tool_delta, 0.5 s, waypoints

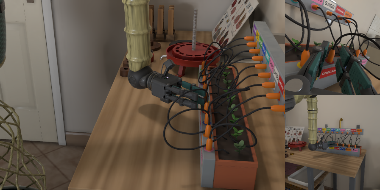R 158 526 1032, 71 0 -70, -70 -1 -71, 27. Base. Camera 642, 0 45 89, 100 0 0

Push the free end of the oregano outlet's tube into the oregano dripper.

R582510441500465500511 B500500500
